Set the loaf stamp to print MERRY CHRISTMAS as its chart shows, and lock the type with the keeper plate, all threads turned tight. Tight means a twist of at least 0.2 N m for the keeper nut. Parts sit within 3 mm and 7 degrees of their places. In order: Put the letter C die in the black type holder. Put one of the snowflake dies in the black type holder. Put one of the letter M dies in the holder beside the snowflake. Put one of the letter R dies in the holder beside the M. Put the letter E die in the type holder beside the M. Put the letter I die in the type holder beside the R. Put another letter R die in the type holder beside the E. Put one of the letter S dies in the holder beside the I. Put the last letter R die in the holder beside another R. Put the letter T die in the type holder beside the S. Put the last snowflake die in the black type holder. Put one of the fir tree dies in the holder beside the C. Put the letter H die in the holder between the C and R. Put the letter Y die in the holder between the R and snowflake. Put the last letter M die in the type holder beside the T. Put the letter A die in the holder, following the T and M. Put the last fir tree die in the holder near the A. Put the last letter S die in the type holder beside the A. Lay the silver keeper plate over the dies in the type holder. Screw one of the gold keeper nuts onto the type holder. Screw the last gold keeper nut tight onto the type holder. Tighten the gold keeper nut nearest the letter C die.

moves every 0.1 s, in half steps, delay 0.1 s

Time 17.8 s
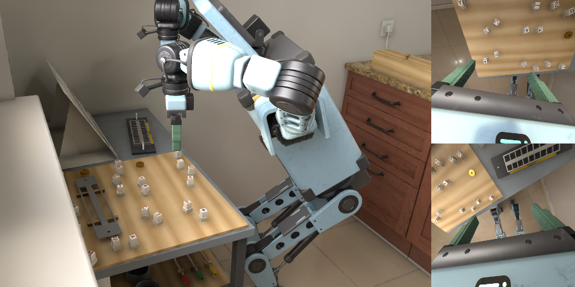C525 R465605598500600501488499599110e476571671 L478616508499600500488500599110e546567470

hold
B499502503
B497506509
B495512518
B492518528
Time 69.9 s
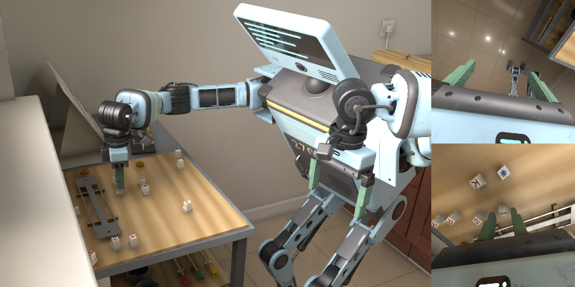C525 R437664522500600500528500404031e472620590 L566616441499600500444499583110e643566438

R500508500
hold
hold
R500498500
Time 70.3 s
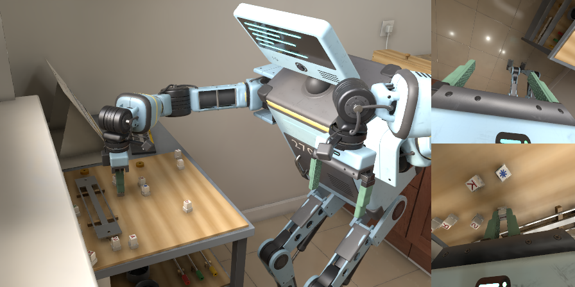C525 R438666522500600500528500404015e472620590 L566616441499600500444499583110e643566438

R500490500
R501478502
R502460506500498500500
R501446516500494500500
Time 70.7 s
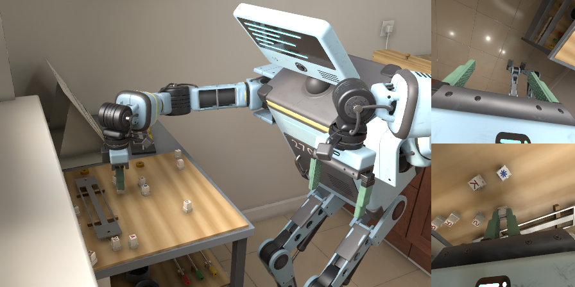C525 R438661522500600500529500404015e472618591 L566616441499600500444499583110e643566438

R500454545500482500500
R500474575500472500500
R500490604500462500500e494498603
R499498619500454500500e502498619
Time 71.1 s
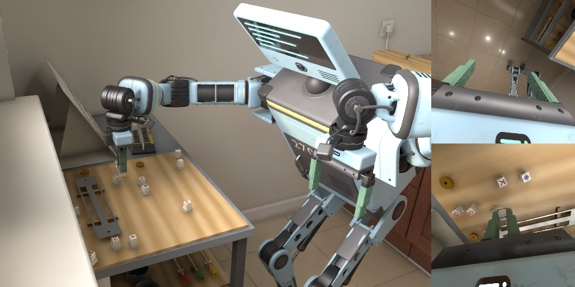C525 R438654537499600500547500412015e470616606 L566616441499600500444499583110e643566438

R501500625500452500500e510504617
R501502629502450499500e518508611
R500500628502450499500e528498612
R500502628502452499500e535496608
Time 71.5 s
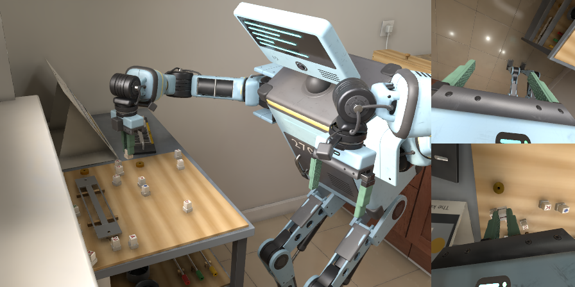C525 R437654565500600500576500435015e474616631 L566617441499600500444499583110e643566438

R500500628500452500500e542500601
R501500629501450502500
R500500628501450502500
R500502628502450499500
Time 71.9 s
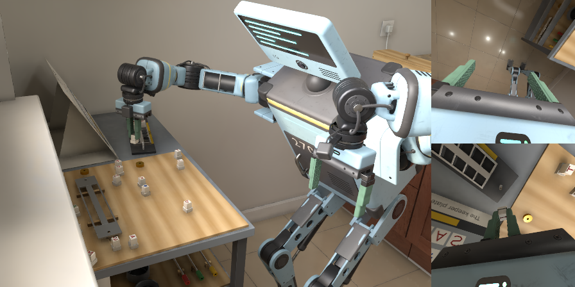C525 R437654593499600500595500467015e484616653 L566617441499600500444499583110e643565437

R500500628502450499500
R502500627500450500500
R502500624501452502500
R500500616501454502500
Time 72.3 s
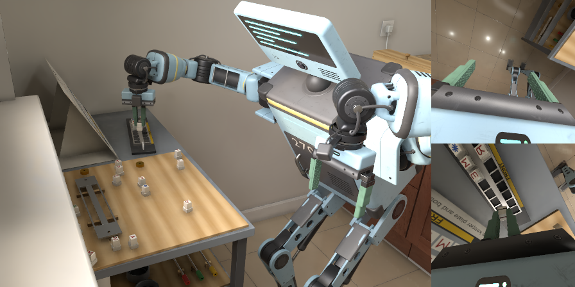C525 R437654621500600499600500504015e497614668 L566616441499600500444499583110e643565437

R499508593502464499500e540500534
R499516567502474499500e527504521
R499526536e517502513
R499528513501494502500e507498507
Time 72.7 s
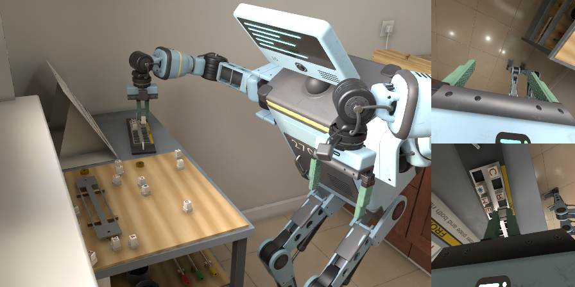C525 R437657636500600500597500524015e504613674 L566616441499600500444499583110e643566438

R501526502e502500503
R500516500500500500500e501502502
hold
hold
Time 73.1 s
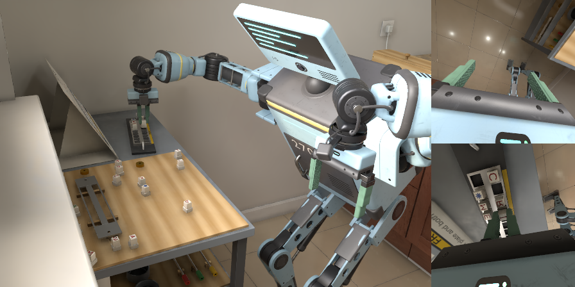C525 R437661637500600500597500525015e505614674 L566616441499600500444499583110e643566438

hold
R501502497
R499506498
R499510498
R500510500
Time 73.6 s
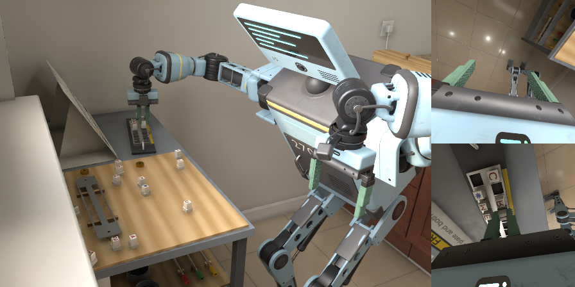C525 R437662636500600500597500525015e504614674 L566616441499600500444499583110e643566438

R500510500
R500512500
R500512500
hold
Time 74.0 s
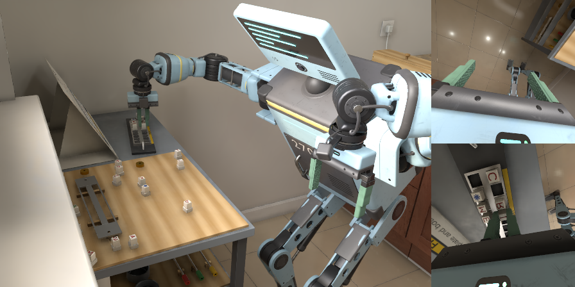C525 R437665636500600500597500525015e505614674 L566616441499600500444499583110e643566438

hold
R500502500500500500510
R500502500500500500509
hold
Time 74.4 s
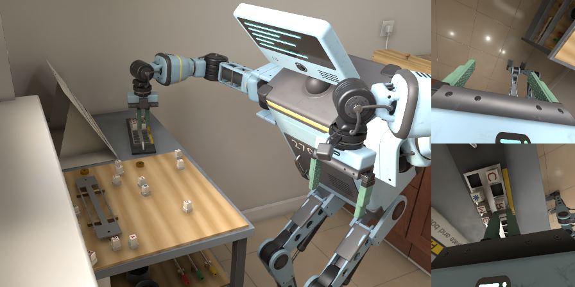C525 R437665636500600500597500525024e505614674 L566616441499600500444499583110e643566438

hold
hold
R500490500
R501480497
R499464491
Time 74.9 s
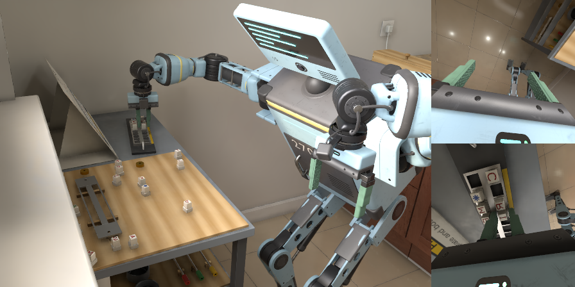C525 R437664636500600500597500525024e505614674 L566616441499600500444499583110e643566438

R497454481500498500507
R494466454500492500500
R490486424500486500500
R488496399500480500500
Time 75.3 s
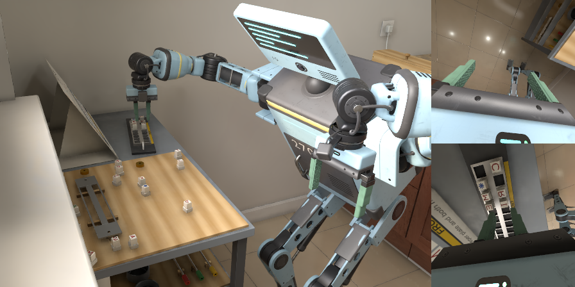C525 R436656629500600500596500529031e499615669 L566616441499600500444500583110e643566438

R487498385500478500500e440506443
R486500381500478500500e441504436
R485500379500476500500e439502425
R485500379500476500500
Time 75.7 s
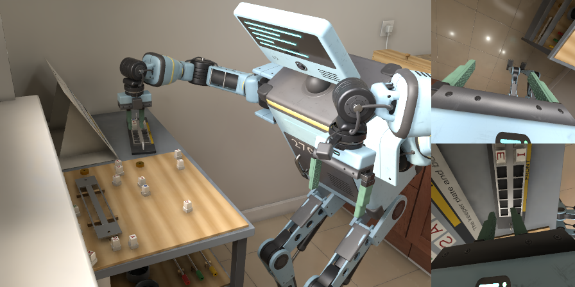C525 R434656604500600500590500544031e486616655 L566617441499600500444500583110e643566438

R485498379500478500500
R486500381500478500500
R487500383498478501500
R487502393498480501500
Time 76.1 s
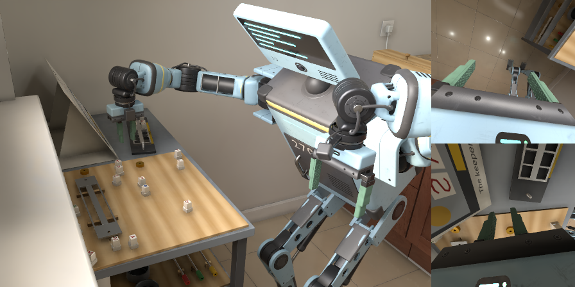C525 R431656578500600500581499559031e475617635 L566616441499600500444500583110e643566438

R488506410500482500500
R493506443500488500500
R496504472
R499502491
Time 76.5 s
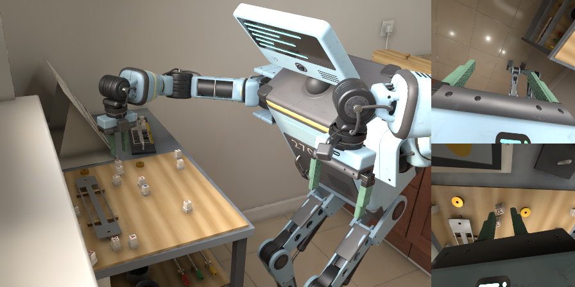C525 R429657561500600500574499568031e472617623 L565616440499600500444500583110e643566438

R501500497
hold
hold
R498510501500492500500
R497522499500488500500
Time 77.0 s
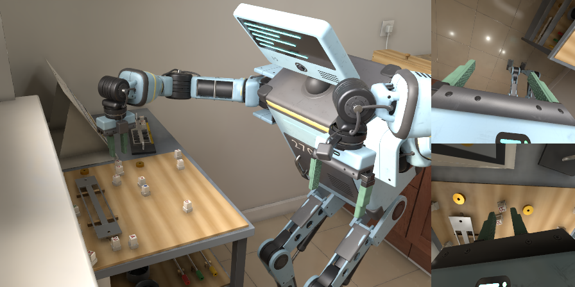C525 R429657560500600500573500568031e472617623 L566616441499600500444499583110e643566438

R497532499500490500500
R497536499500494500500
R497530499
R500520500500500500469
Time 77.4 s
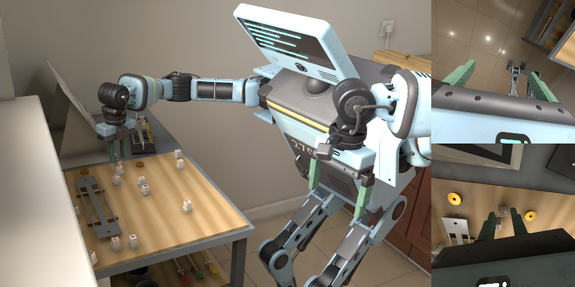C525 R428664560500600500568500573031e472620623 L566616441499600500444499583110e643566438

R500508500
hold
hold
hold
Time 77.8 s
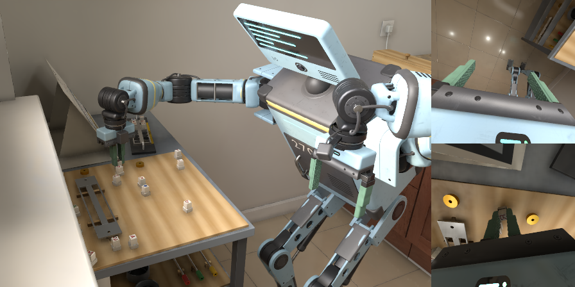C525 R428665560500600500568500573015e472621623 L566616441499600500444499583110e643566438

R500492500
R500478500
R500458504
R502446515500502500500
R503456543500510500500
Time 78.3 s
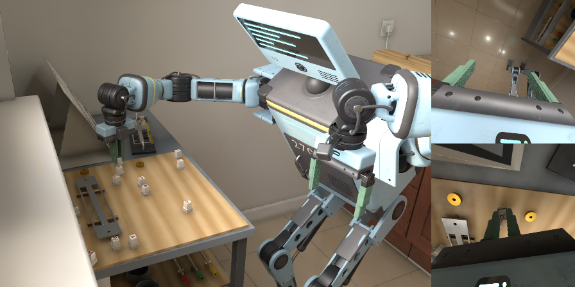C525 R428659561500600500569500573015e472618624 L566616441499600500444499583110e643566438

R503474572500518500500
R503490598500524500500
R505498613500526500500
R506500619500528500500e540494590
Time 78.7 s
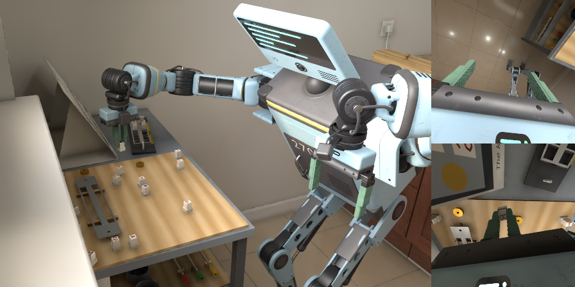C525 R429654578500600500578500562015e477617639 L566616441499600500444499583110e643566438

R505500620500528500500e543490584
R504500618499528498500
R505500620499528498500
R505500617502528499500
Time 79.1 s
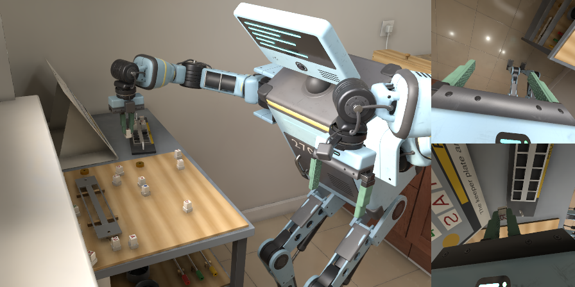C525 R430654604500600499590500544015e487615657 L566617441499600500444499583110e643566438

R506502610502526499500
R503508588500522500500
R502516563500516500500
R501526535
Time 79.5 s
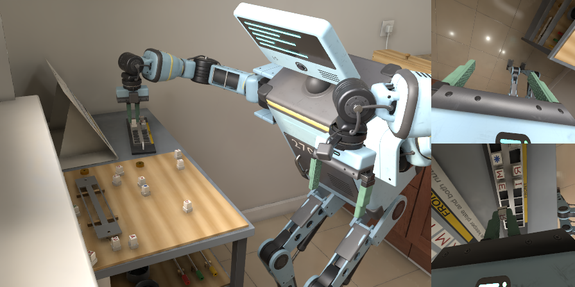C525 R430655626500600499596500527015e496615666 L566616441499600500444499583110e643566438

R500530512
R500524500
R500516500
hold
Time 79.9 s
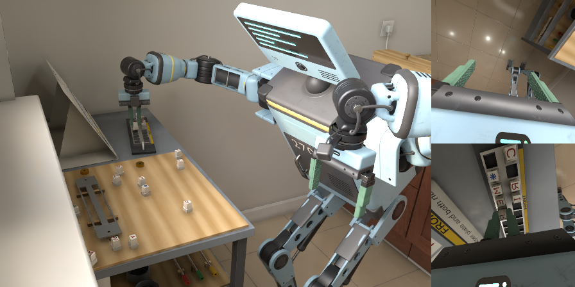C525 R430661629500600500597500525015e497615668 L566616441499600500444499583110e643566438

R500502500500502500500
hold
hold
hold
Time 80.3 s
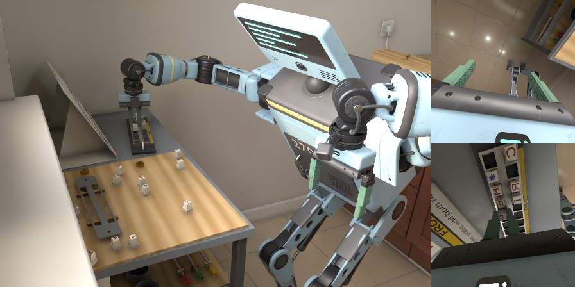C525 R430661629500600500597500524015e497615668 L566616441499600500444499583110e643566438

R499504498
R499506498500502500500
R499510498
R499512498
R500512500
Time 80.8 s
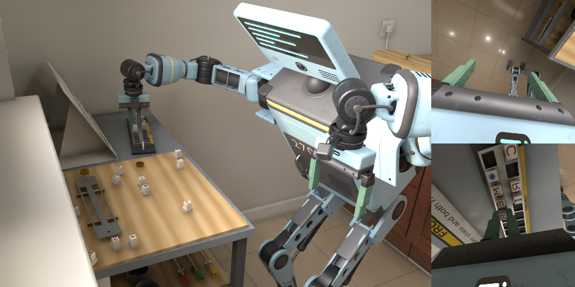C525 R430663629500600500597500524015e497615667 L566616441499600500444499583110e643566438

R500512500
hold
R500502500
hold
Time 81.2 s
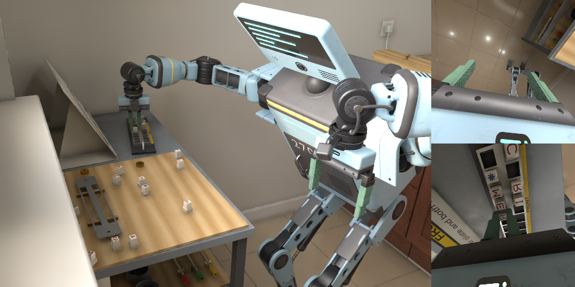C525 R430665629500600500597500524015e497616668 L566616441499600500444499583110e643566438

hold
R500502500500500500510
R500502500500500500509
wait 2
R500496500
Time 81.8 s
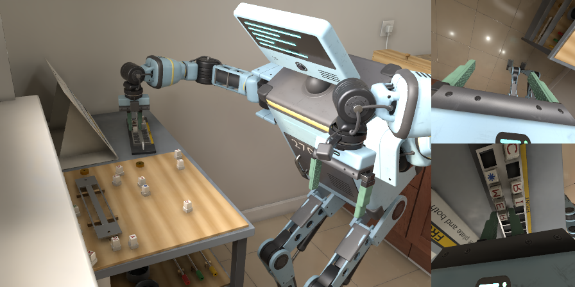C525 R430665629500600500597500524024e497616668 L566616441499600500444499583110e643566438

R500488500
R501476497
R501462490500498500500
R500458474500494500507
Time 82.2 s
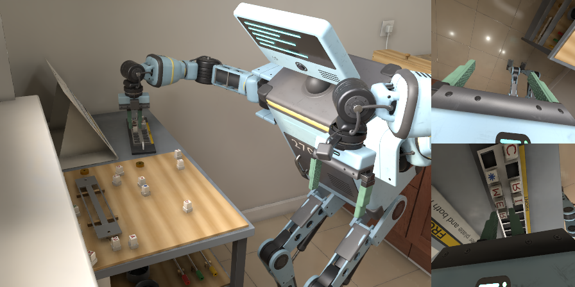C525 R430661628500600500597500524024e496615667 L566616441499600500444499583110e643566438

R500472443500490500500
R500486415500484500500
R500496391500480500500e454502449
R500500380500478500500e453502440
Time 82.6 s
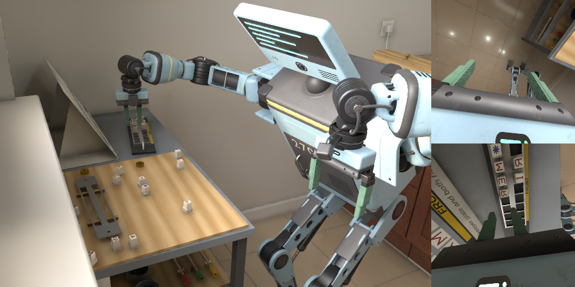C525 R431656614500600500594500533031e489616659 L566616441499600500444500583110e643566438

R501498374500476500500e447500427
R501500374500476500500
R501500374500476500500
R501500374500476500500
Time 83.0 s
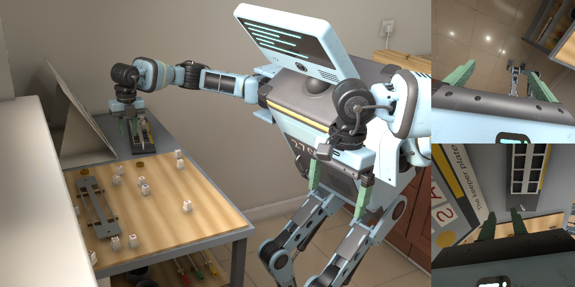C525 R431656586500600500587500549031e478616642 L566616441499600500444500583110e643566438

R500500377500476500500
R500500377498476501500
R501500374498476501500
R501502379500478500500
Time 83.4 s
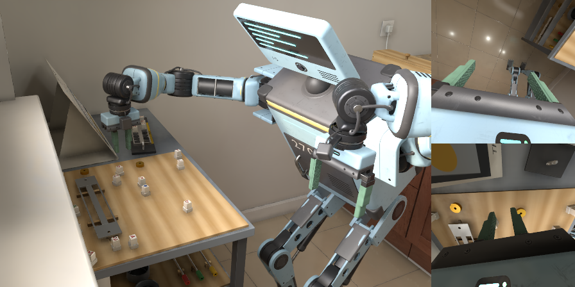C525 R431656559500600500577500564031e471617620 L566616441499600500444500583110e643566438

R500504391500480500500
R499504413498484501500
R499504446499490503500
R501504476499494503500
